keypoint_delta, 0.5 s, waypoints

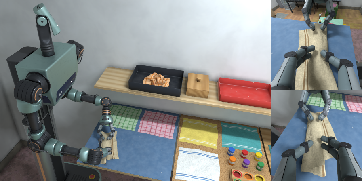R -173 1150 1022, 8 64 76, 100 -9 -3, 20, tips 0 -18 144, 12 18 146, -12 19 146. L -169 1151 1129, 3 63 -78, -100 8 3, 19, tips 0 19 144, 12 -13 145, -12 -21 145. Base. Camera 1975, 1 56 83, 100 -2 0

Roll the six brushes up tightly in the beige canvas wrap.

R496455500540500499524491497t500505501i500495501m500494501 L507455499522501499512491497t500498502i500503501m500503501 B500500500
